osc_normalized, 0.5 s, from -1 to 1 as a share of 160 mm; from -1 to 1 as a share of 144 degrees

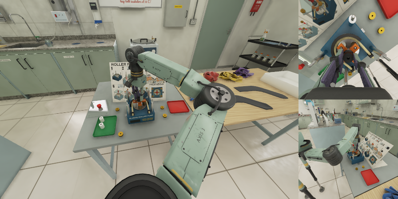R 716 -36 929, 0 0 -100, -71 -71 0, 27. Base. Camera 239 -15 1311, 75 -13 -65, -18 -98 0

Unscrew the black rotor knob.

[0.000, 0.000, 0.000, 0.000, 0.000, 0.189, 0.38, 0.000, 0.000, 0.000]
